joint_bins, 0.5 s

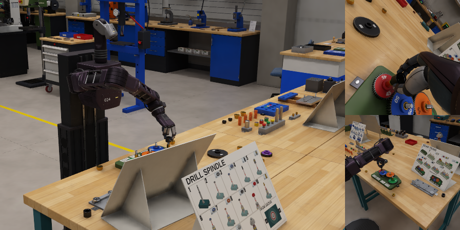R joints 106 10 -120 115 -125 71 -64, 460 46 958, 0 0 -100, 100 0 0, 22, tips 13 22 105, 20 56 106, 6 56 105, -8 36 47, -18 35 43. Torso joints 687. Base. Camera 1754 -1464 1671, -62 73 -29, 76 65 2

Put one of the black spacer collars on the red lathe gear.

122 126 125 126 122 127 131 21 128 128 128 128 128 128 128 128 128 128 128 128 128 128 128 128 128 128 128
